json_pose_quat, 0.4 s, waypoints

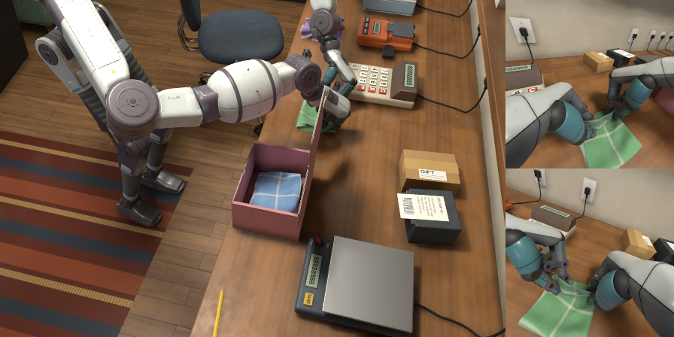R 773 13 782, -19 22 -96, 97 19 -15, 0, tips 14 52 153, 25 65 155, 9 56 79. L 754 88 784, -13 -57 -81, -99 4 13, 0, tips 20 -48 154, 30 -63 155, 9 -55 79. Base. Camera 1005 -1024 1743, -28 60 -75, 91 42 0
{"right": {"position": [0.773, 0.013, 0.782], "rotation": [0.146, -0.637, -0.757, -0.025], "gripper": 0.000, "thumb": [0.014, 0.052, 0.153], "index": [0.025, 0.065, 0.155], "middle": [0.009, 0.056, 0.079]}, "left": {"position": [0.754, 0.088, 0.784], "rotation": [0.263, 0.674, -0.670, 0.164], "gripper": 0.000, "thumb": [0.020, -0.048, 0.154], "index": [0.030, -0.063, 0.155], "middle": [0.009, -0.055, 0.079]}, "base": [0.000, 0.000, 0.000]}

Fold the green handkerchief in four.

{"right": {"position": [0.773, 0.012, 0.782], "rotation": [0.144, -0.637, -0.757, -0.026], "thumb": [0.023, 0.069, 0.147], "index": [0.029, 0.046, 0.147]}, "left": {"position": [0.754, 0.088, 0.785], "rotation": [0.263, 0.677, -0.667, 0.165], "thumb": [0.023, -0.066, 0.147], "index": [0.029, -0.045, 0.147]}}
